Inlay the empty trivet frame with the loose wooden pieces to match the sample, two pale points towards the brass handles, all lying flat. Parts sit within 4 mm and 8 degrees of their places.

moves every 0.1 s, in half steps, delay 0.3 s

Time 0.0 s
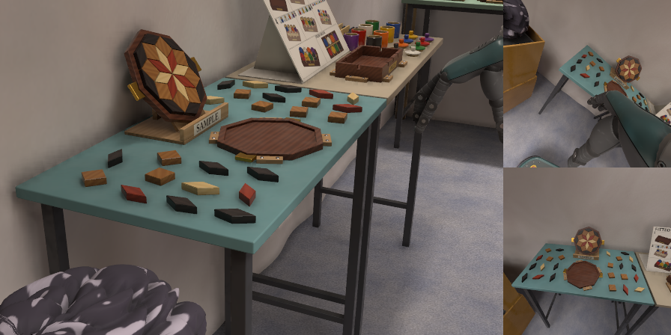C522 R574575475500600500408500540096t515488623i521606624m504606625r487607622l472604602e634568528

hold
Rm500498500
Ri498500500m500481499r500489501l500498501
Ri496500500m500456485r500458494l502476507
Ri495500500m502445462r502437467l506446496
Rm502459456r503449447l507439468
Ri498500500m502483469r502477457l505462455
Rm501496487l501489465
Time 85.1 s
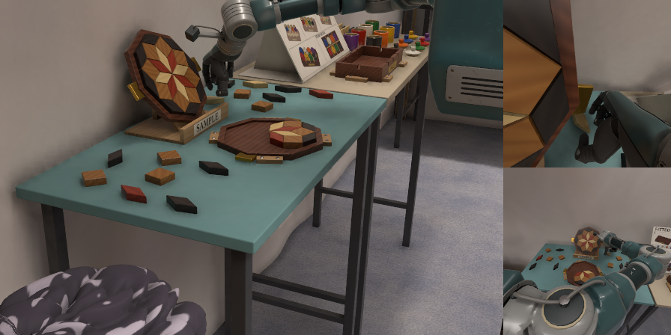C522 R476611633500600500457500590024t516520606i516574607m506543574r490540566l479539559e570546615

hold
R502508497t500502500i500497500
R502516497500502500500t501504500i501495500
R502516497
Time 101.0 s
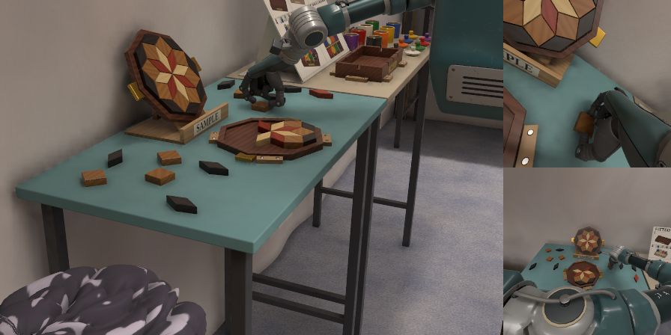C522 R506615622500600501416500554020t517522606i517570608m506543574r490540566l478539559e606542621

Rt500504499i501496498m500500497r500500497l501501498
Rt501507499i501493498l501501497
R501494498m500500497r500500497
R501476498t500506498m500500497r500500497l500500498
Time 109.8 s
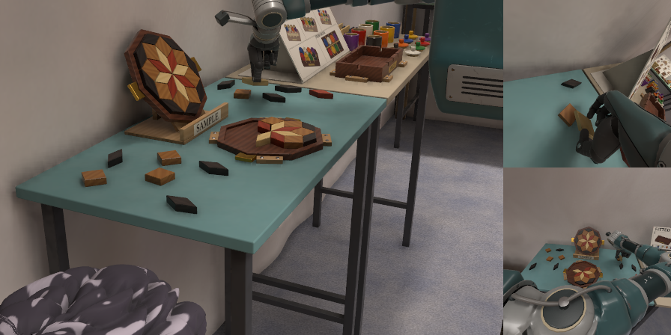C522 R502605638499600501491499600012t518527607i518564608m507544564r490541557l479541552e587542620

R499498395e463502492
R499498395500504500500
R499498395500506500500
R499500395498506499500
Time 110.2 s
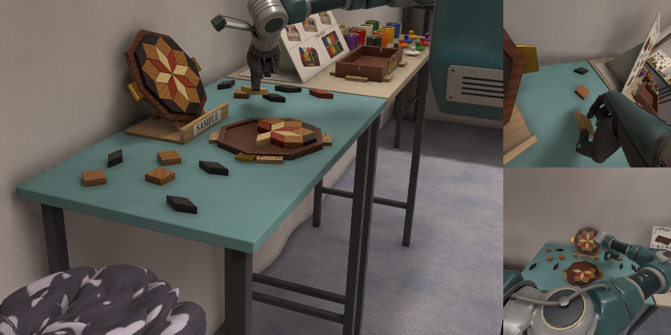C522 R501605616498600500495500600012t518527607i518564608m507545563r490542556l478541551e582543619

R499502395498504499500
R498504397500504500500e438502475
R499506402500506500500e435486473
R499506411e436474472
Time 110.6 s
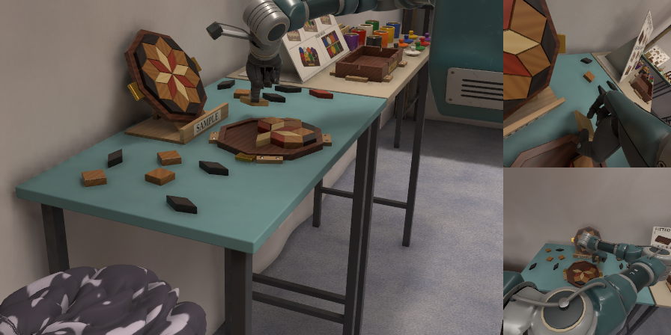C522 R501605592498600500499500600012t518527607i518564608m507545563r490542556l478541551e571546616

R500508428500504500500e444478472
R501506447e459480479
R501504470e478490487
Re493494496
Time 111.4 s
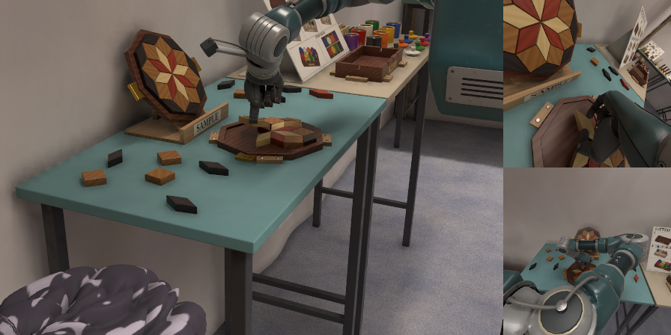C522 R501607573497600500503500600012t518527607i518564608m507545563r490542556l478541551e555540608

R501522498498498499500
R503520499
R505510499
R505506499
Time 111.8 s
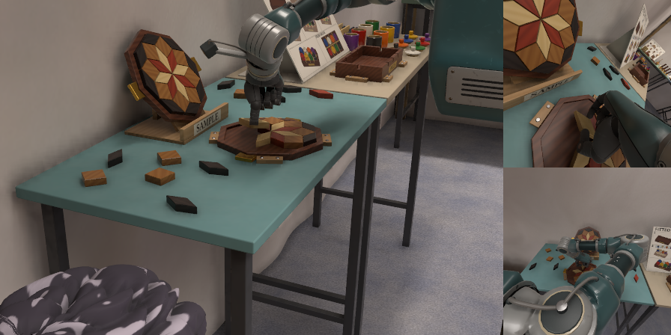C522 R501610573498600499502501600012t517528607i517564609m507545563r490543556l478542551e555542608

R503508499
R501508498
R499506497
hold
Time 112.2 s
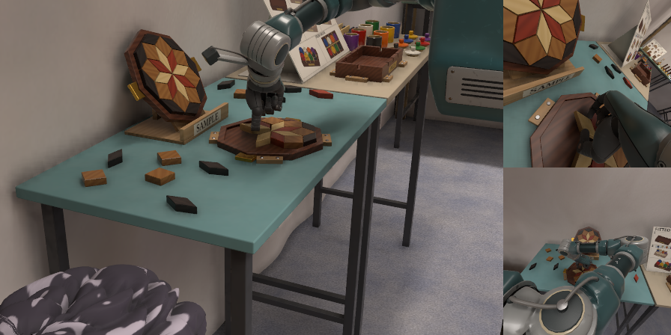C522 R502612574498600499502501600012t517528607i517564609m507545563r490543556l478542551e555543608

hold
hold
Rt500502498i501496498
R502496497t501500500i500499500
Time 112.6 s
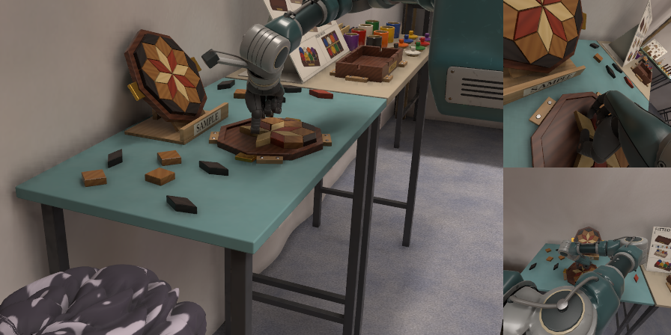C522 R502613574498600499502501600012t517528607i517564609m507545563r490543556l478542551e555543608

R502494497t500499500i500501500
R501492498t499498500i499502500
R501482498t499497500i500503500
R501472503t499493501i499508499m500499505r500499502l500500502
R499474522500502500500t499491500i499512499m500500506r500498506l501498505
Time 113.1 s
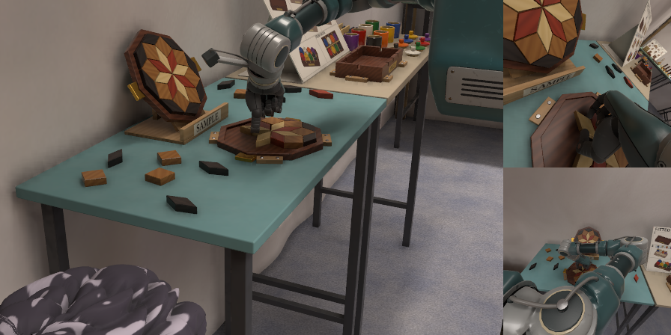C522 R502612574498600499502501600013t517527607i517565609m507545563r490543556l478542551e555543608

R496484546t499490502i498511501m500500506r500499504l501497505
R493492575500504500500t500494501i499507501m500500506r500499503l501498505e541480524
R492494593500504500500m500499505r500498503l500500503
R491494599500506500500r500498504l500500502
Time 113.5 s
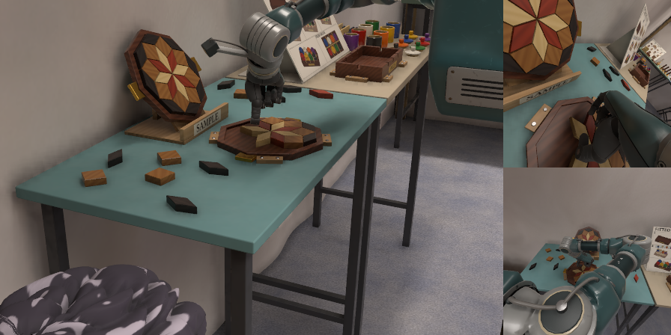C522 R501607579498600499503501600028t516517608i516577608m507544569r490541560l478540555e558540610

R491498599l500500502
R491500599503504499500r500500502
R493502600503506499500r500501501l501500501e526492511
R493504600m500500501r500501501
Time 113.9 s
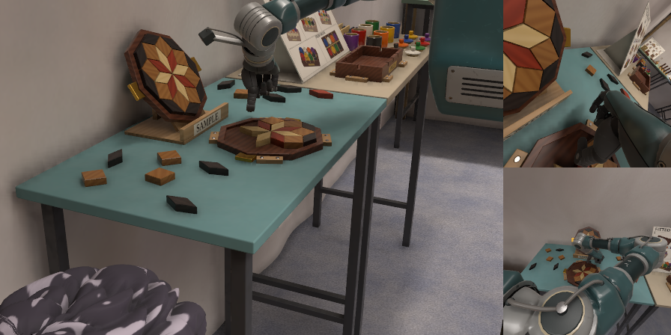C522 R499607599498600498506502600032t516514609i516579609m507543574r490539564l478539558e568538615

R491502599502504501500
R492506597502506501500
R492508597503506499500
R493512591503504499500e498506499
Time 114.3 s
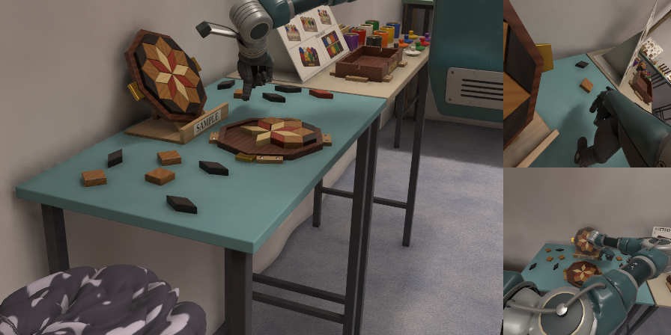C522 R497608621499600499509501600032t516514609i516579609m507543574r490540566l479539559e573537617

R494512582502504501500e490502497
R495510564e490508497
R496510546502502501500e489508496
R499508522e490506497
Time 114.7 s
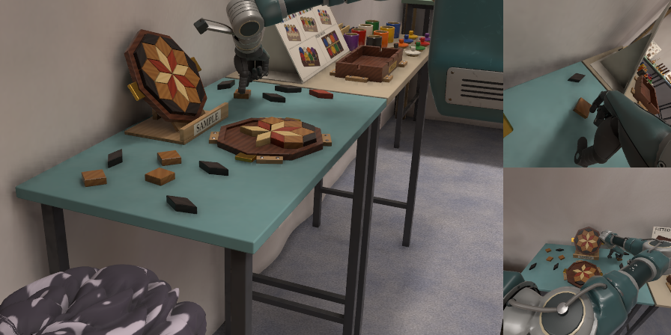C522 R495610641500600500513500599032t516514609i516579609m507543575r490540566l479539559e573538617

Re494506499
hold
R501496498
R501498498t500503498i500497499
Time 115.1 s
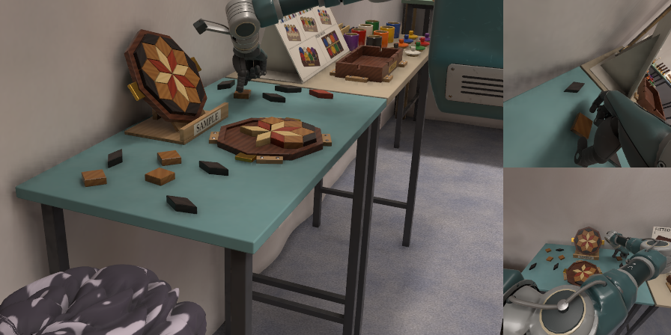C522 R494612647500600500514500599032t516514609i516579609m507543575r490540566l479539559e571539616

R501506498500502500500t500505498i501495499
R500514496
R500514496t501505499i501497499
R502510497t501504500i501495500
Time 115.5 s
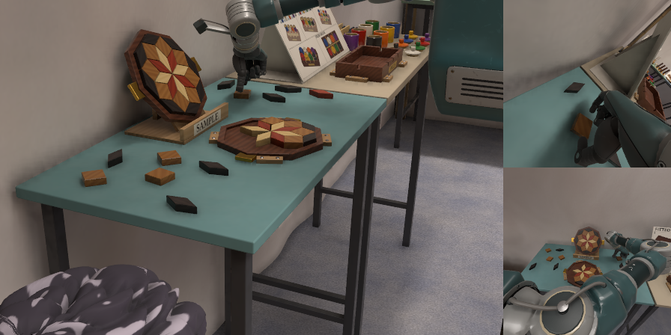C522 R494613647500600500514500599028t516517607i516577608m507543575r490540566l479539559e571540616

Ri500495500
Rt500502500i500495500
Ri500495500
Rt499497500i500499500
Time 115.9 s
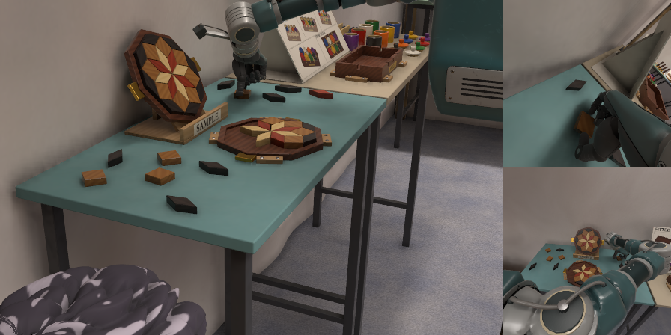C522 R494615647500600500515500599020t517522607i517571608m507543575r490540566l479539559e571541616

Rt500500499i501497499m500500499l500500499
Rt500504499i501496498m500500497r500500497l500500497
Rt501507498i501493497
R501494498m500500497r500500497
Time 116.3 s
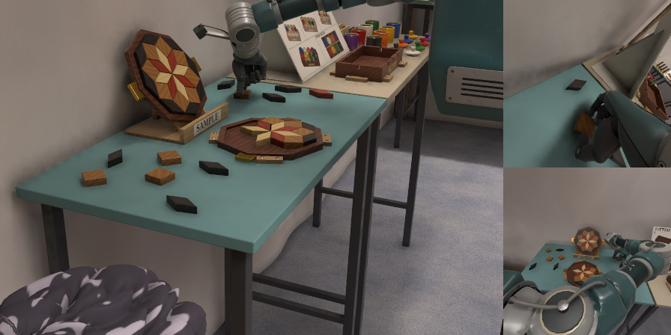C522 R494615647500600500515500599020t516520607i517568608m507543574r490540566l479539559e571541616

R501476498t500506498m500500497r500500497l501501498
R501456494m500500497l501501498
R507456472500498500500m500500497r500500497l501501498
R512470447500496500500m500500497r500501497l500500498
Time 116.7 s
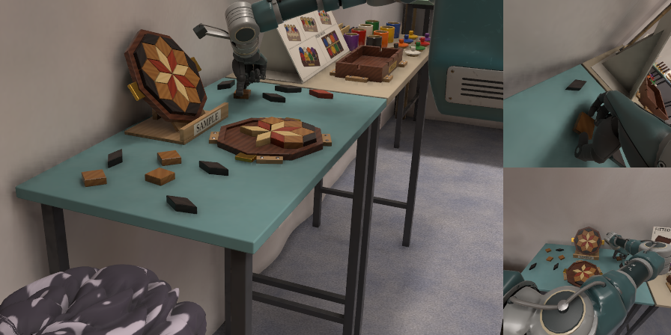C522 R494613647500600500515500599020t517522607i517569608m507543570r490540562l479540556e571540616

R514480420500494500500e513484505
R514484404500494500500m500500497r500501497l500500498
R513488394500494500500
R511492390499494502500
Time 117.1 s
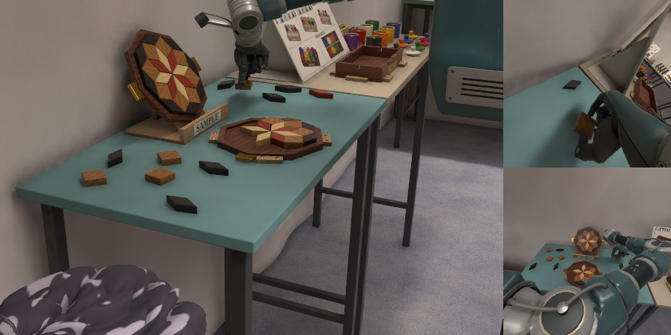C522 R496606638499600500512500599020t517522607i517569608m507543567r490541559l479540553e575537618

R506494390m500501498r500501499l500501499
R504498391498496499500e470498492
R502502390498494499500
R499502391500494500500t499506497m500501499r499502499
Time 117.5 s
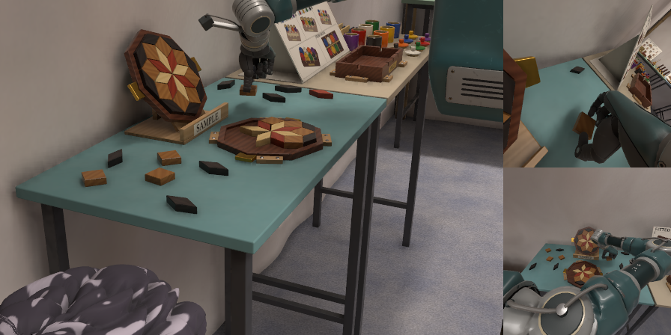C522 R498604616498600500509500600020t517522607i517569608m507544564r490541557l478541552e574537617

R499504398500496500500
R498508408498496499500
R497510426e459510479
R497508445499498502500e471502486
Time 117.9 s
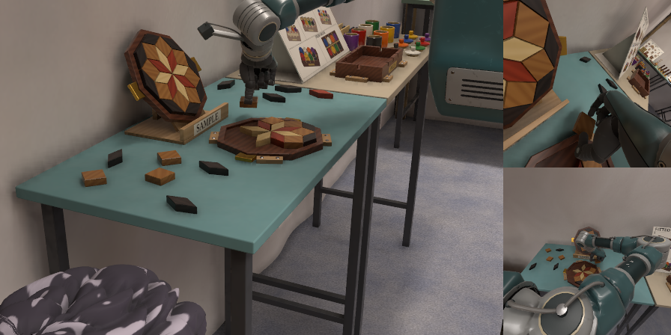C522 R498605594498600500505500600020t517522607i517569608m507545563r490543556l478541551e565538614

R499504469
hold
R501496498
hold
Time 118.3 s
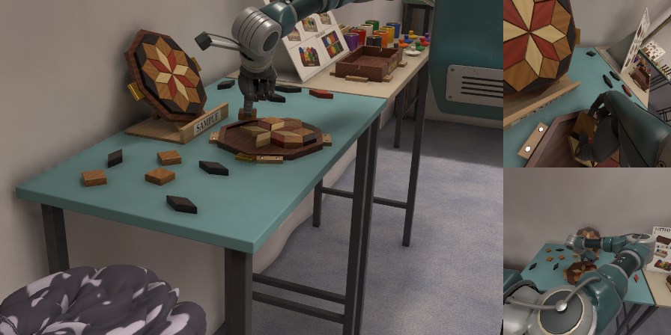C522 R498607582497600499503501600021t517522607i517569608m507545562r490543556l478542551e558539610

hold
R501504498499498509500
R502510501501496519500
R503514502500498516500
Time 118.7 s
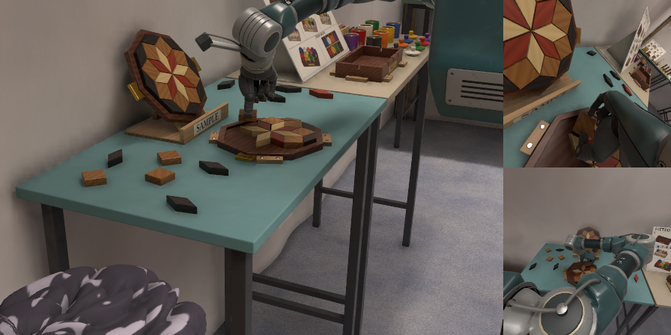C522 R498607582497600499503501600021t517522607i517569608m507545562r490543556l478542551e558539610

R503516499
R502512497
R504506493
R506504494497500501500
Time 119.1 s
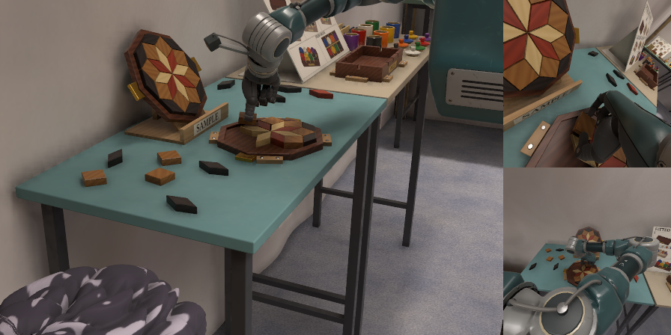C522 R498610583488599498502502600021t517522607i517569608m507545562r490543556l478542551e562541612

R504506498493500500500
R502506501490500501500
R500506500490500501500
hold
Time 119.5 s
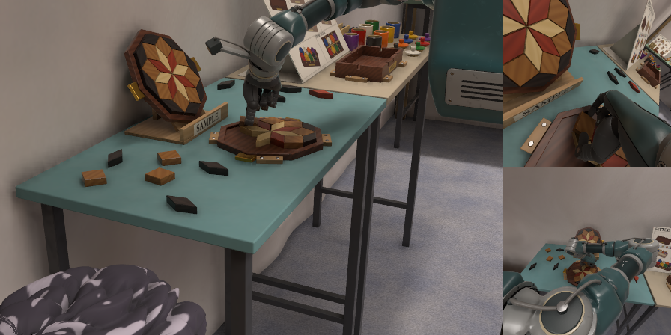C522 R498611582488599496502504600021t517522607i517569608m507545562r490543556l478542551e563542613

hold
hold
Rt499503499i501496499
R501496498t501500500i500499500
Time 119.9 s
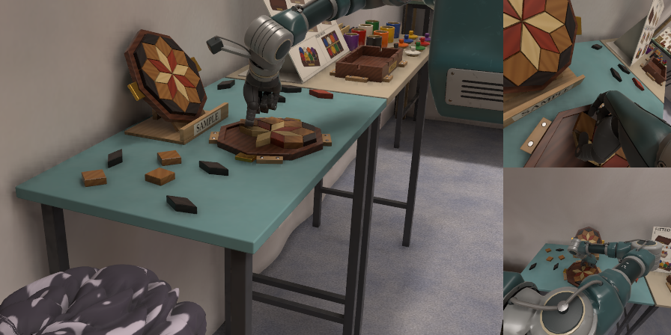C522 R498612582487599492502509600021t517522607i517569608m507545562r490543556l478542551e564542613

R502494497t500499500i500501500
R502490497t500498500i500502500
R501482498t499497500i499503500
R502474501i499504500m500499505r500499502l500499503
R507476520501502498500t500499499m500499506r500498506
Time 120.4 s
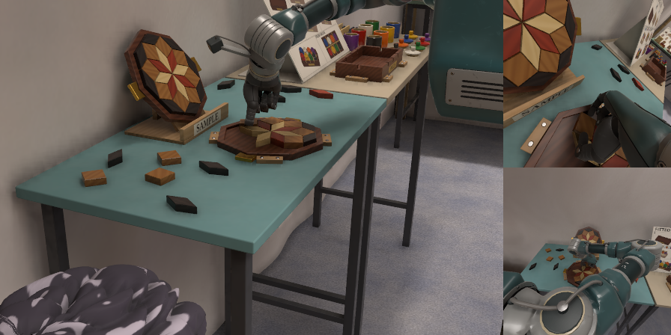C522 R498611582487599492502509600022t517521607i517570608m507545562r490543556l478542551e565542613

R514484543502504497500m500500506r500498504l501497504e530486513
R520490569503508495500t500501499m500500506r501497504l501499505e544482519
R522492585503508495500m500499505r500498504
R525498591504510493500m500499504
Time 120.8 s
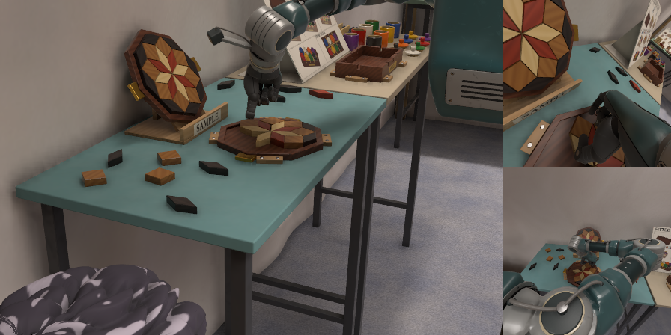C522 R499607585488599492503508600025t517519607i516574608m507544567r490541560l478540554e568539615

R525500591504510493500r500500502l500500502
R526504590506510494500r500501502
R526506590505510496500e541496510
R525508589503510495500e531496506
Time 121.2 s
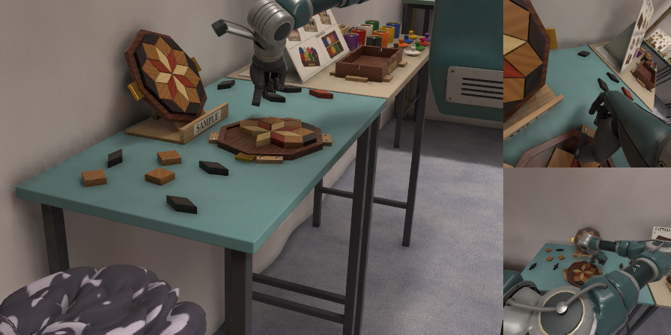C522 R504606603492600495509506599024t517520606i516574608m507543573r490539564l478540558e578538619

R524508590504510493500e525496505
R523512583504508493500
R523514576505508496500
R519514559504506498500
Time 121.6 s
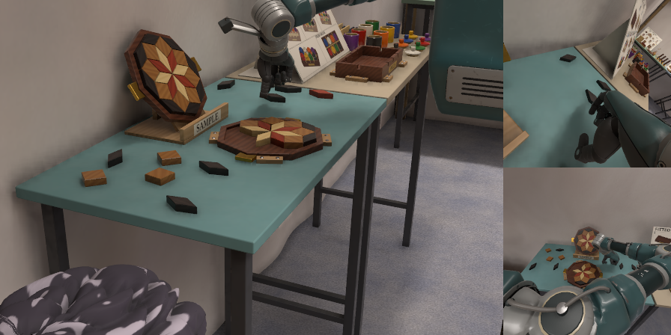C522 R509608625497600498517502598024t517520606i516574608m507543574r490540565l478539560e585537620

R512512542502506497500
R507506520
hold
R501498498
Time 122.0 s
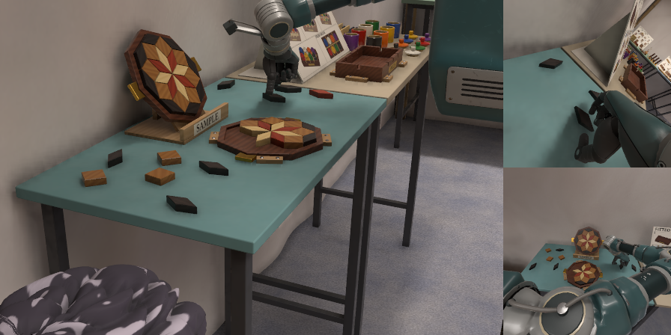C522 R513611638499600500522500598024t517520606i516574608m507543574r490540566l478539560e588538621

hold
hold
hold
R502506497t500504500i501494499
R502514497
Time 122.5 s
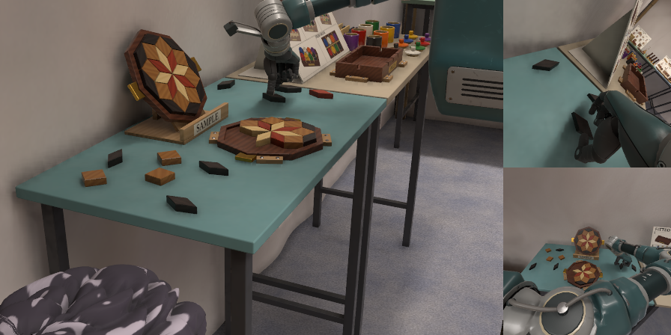C522 R513612640500600500523500597024t517520606i516574608m507543574r490540566l478539560e588538621

R502516497i501495500
R501510498t500503500i500495500
R501504498i500495500
Rt501502500i501495500
Rt501503500i501495500
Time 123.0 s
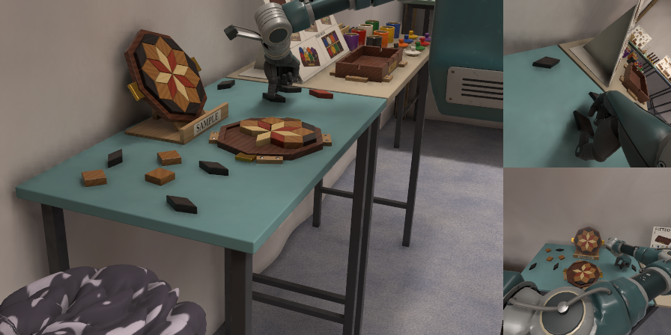C522 R513615640500600500523500597017t517523606i517568608m507543574r490540566l478539560e587540620

Rt501504500i501495500
Rt500500499i500499500
Rt500503499i500497498m500500499r500500499l501500499
Rt500505498i501495497m500500497r500500497l501500497
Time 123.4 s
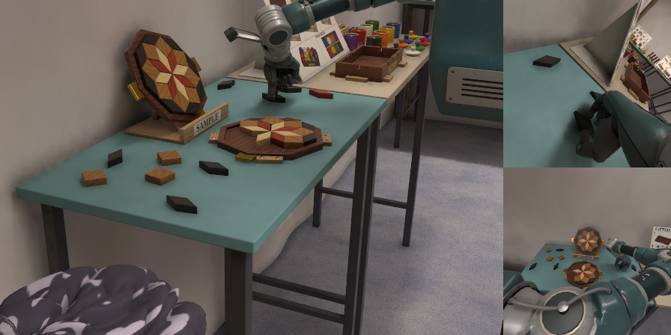C522 R513615640500600500523500597012t517526607i518563608m507543574r490540566l478539560e587540620

R502494497t500506498i501494497
R502476497i501493496m500500497r500500497l501500497
R501456494m500500497r500500497l501500498
R502456473501498503500m500500497l501500498e508480502
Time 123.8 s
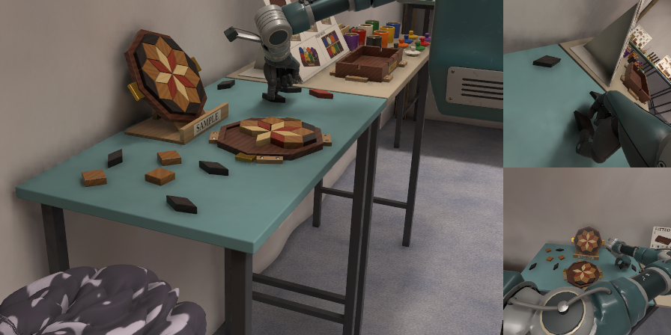C522 R513615640500600500523500597012t518527607i518564608m507543571r490540563l479539557e587540620

R504470449501494503500i501493497m500500497r500500497l500500498
R508480426500492500500
R510484411500490500500m500500497r500501497l500500498
R511486402500488500500
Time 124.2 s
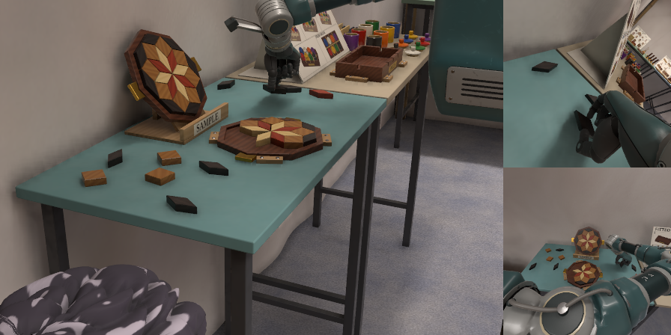C522 R514607635499600500521500598012t518527607i518564608m507544568r490540560l479539555e589536621

R512492400499488502500
R510496399499488502500m500501498r499501499l500501499e482496499
R512498400500488500500e473496496
R509502406498490499500
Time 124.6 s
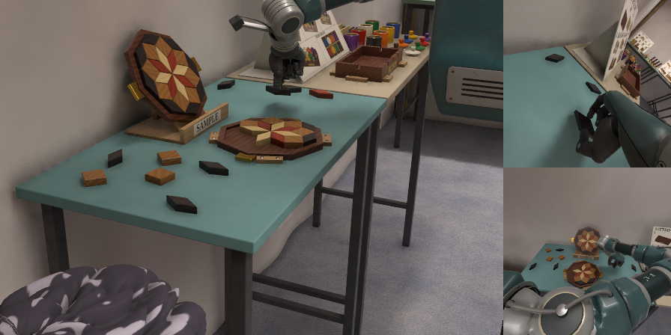C522 R516605618499600501514500599012t518527607i518564608m507544565r490540558l479540553e589537621

R510508416497492501500t499504497m500501499r500502499l500501499
R507510432499492502500
R506510450500494500500
R504506473
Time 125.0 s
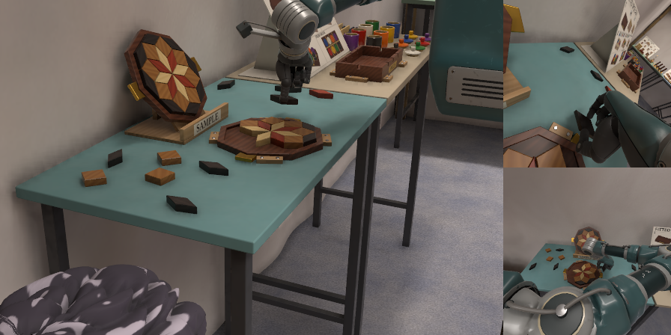C522 R518605599498600500506500600012t518527607i518564608m507545563r490541557l478541552e582537620

R502502489498498499500
hold
hold
hold
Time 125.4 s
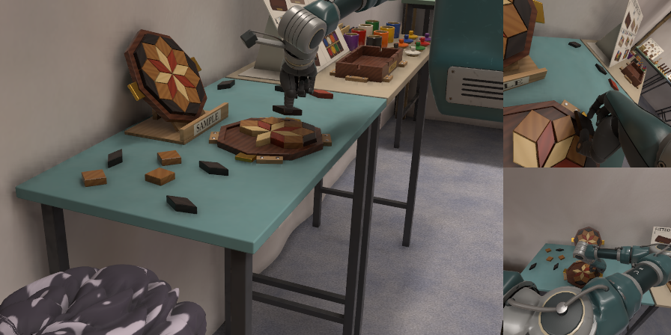C522 R519607590497600500503500600012t518527607i518564608m507545563r490543556l478541551e579539619

hold
R501506498
R500512500
R500516500
R499514497
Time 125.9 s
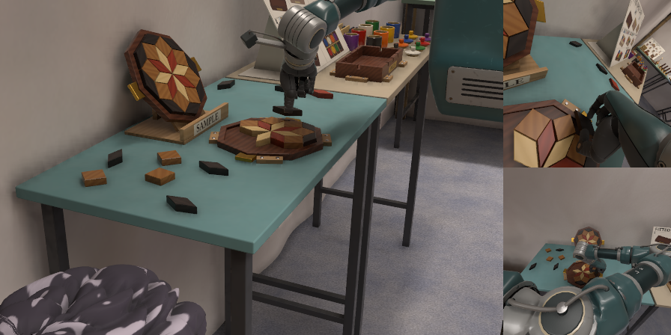C522 R519607590497600499502501600012t518527607i518564608m507545563r490543556l478541551e579539619

R498510492502500501500
R497506489500500500500
R498504492493500500500
R499506497486500501500
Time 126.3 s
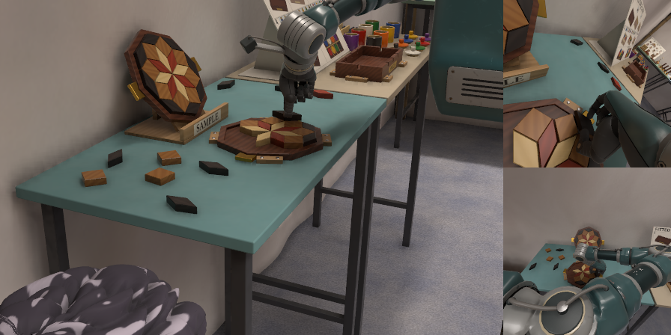C522 R519610590497600499502501600012t518527607i518564608m507545563r490543556l478541551e578540619

R502506501481500501500
R502504501480500502500
R500502500487500502500
hold
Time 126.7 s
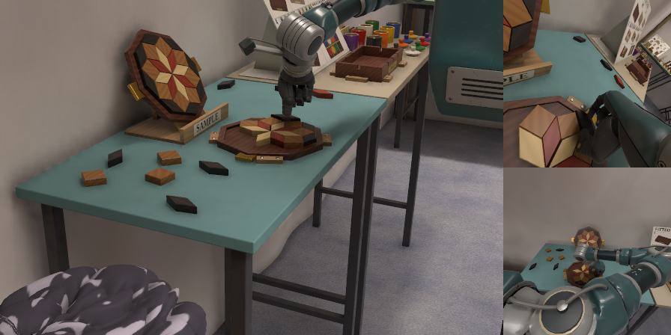C522 R518612589497600492502508600012t518527607i518564608m507545563r490543556l478541551e581541619

hold
R500498496500500500500
R502498497t499503499i501495498
Rt499501499i500498499
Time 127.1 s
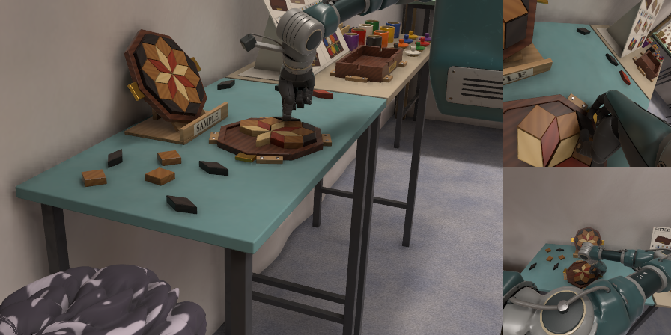C522 R518612589497599485502515599012t518527607i518564608m507545563r490543556l478541551e583541620

R501496498t500499500i500501500
R501494498t500498500i500502500
R501490498t500497500i500502500
R501482498t499495500i499507500m500499504r500498502l500499502
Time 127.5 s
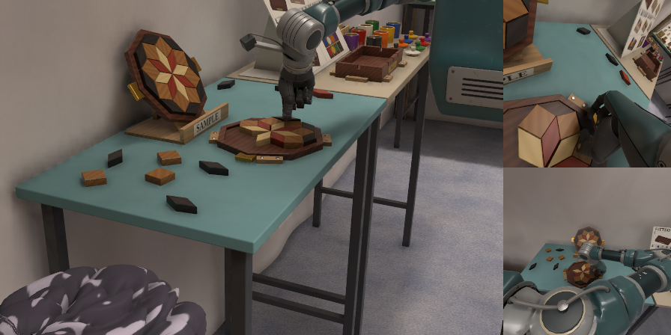C522 R518612589497599485502515599013t517527607i517564608m507545563r490543556l478541551e584541620

R502474501t499493500i499509499m500499506r500497504l500499503
R511476520503502499500t499495499m500500506r500498506e523484504
R520484544503504499500t500498499m500500506l501499505e540482507
R531490569505506499500m500499505
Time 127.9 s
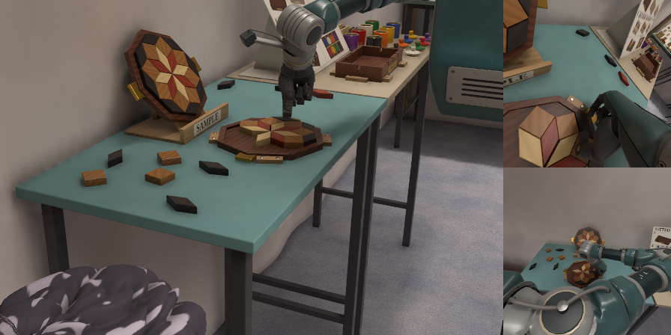C522 R518609590497599485502515599021t517522607i517571608m507544566r490541558l478540553e584539620

R538494585505508499500m500499504r500500502l501499504
R542494591507510500500r500500502
R542500591508510498500r500500502
R542504591508508498500m500500501r500500502l500500501e559494498
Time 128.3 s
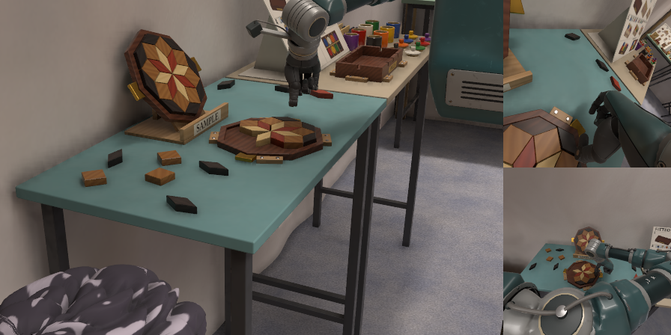C522 R524606603497599488507512599025t517519606i516574607m507544573r490540563l479539558e596537621

R542506591508508498500r500500502
R542506591510508499500
R542510591508508498500
R539512588508508498500
